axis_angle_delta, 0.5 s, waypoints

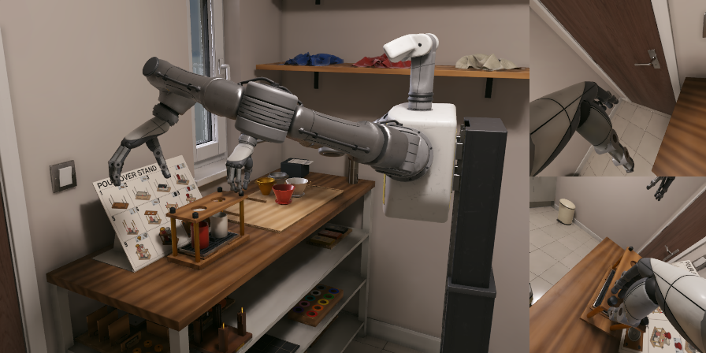R 625 -107 1053, 0 -1 -100, 22 98 -1, 27, tips 15 30 134, 25 73 137, 7 72 135, -11 44 71. L 676 410 1229, 0 0 -100, -71 -71 0, 104, tips 9 10 133, 25 -112 135, 7 -113 135, -11 -113 131. Base. Camera -8 1433 1564, 32 -91 -27, -94 -33 -1

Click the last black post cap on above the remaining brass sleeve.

right position: -0.1 0.3 -1.0; rotation: -0.64 -0.76 -0.14 0.1; gripper: 2.5; thumb: 0.0 0.2 0.0; index: 0.1 -0.3 -0.2; middle: 0.0 -0.2 0.0; ring: 0.0 0.0 0.0
left position: 0.0 0.0 0.0
base: 0.0 0.0 0.0
